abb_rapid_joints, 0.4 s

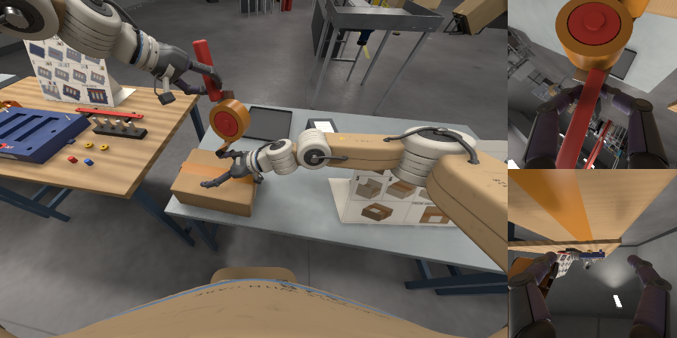R joints 75 13 -96 92 -19 -11 -9, 426 127 167, 24 83 -51, -95 30 5, 103, tips 0 -60 146, 0 60 147. L joints 126 36 -114 99 -33 11 73, 536 108 370, 48 -58 -65, 21 80 -56, 16, tips 0 17 145, 0 -16 146. Torso joints 488. Base. Head 0 52. Camera 99 1 590, 61 0 -79, 0 -100 0
T_ROB_R: MoveAbsJ [75.5,13.2,-96.0,91.8,-19.4,-11.5,-8.8], vmax, fine, tool0;
T_ROB_R: g_MoveTo 103.5;
T_ROB_R: Set_thumb [0.0,-60.0,146.0];
T_ROB_R: Set_index [0.0,60.1,146.7];
T_ROB_L: MoveAbsJ [126.1,35.7,-114.2,99.0,-33.5,10.9,73.3], vmax, fine, tool0;
T_ROB_L: g_MoveTo 16.5;
T_ROB_L: Set_thumb [0.0,16.8,145.3];
T_ROB_L: Set_index [0.0,-16.3,146.2];
Set_torso [487.8];
Set_base [0.0,0.0,0.0];
Set_head [-0.1,52.0];

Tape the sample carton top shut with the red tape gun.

T_ROB_R: MoveAbsJ [75.2,4.3,-96.4,82.8,-16.3,-12.6,-10.6], vmax, fine, tool0;
T_ROB_R: g_MoveTo 104.1;
T_ROB_R: Set_thumb [0.0,-60.6,146.6];
T_ROB_R: Set_index [0.0,59.8,146.8];
T_ROB_L: MoveAbsJ [128.9,20.3,-113.1,103.5,-39.6,-4.9,79.3], vmax, fine, tool0;
T_ROB_L: g_MoveTo 1.3;
T_ROB_L: Set_thumb [0.0,-12.3,129.9];
T_ROB_L: Set_index [0.0,26.7,116.2];
Set_base [-0.1,0.1,0.0];
Set_head [-0.2,52.1];
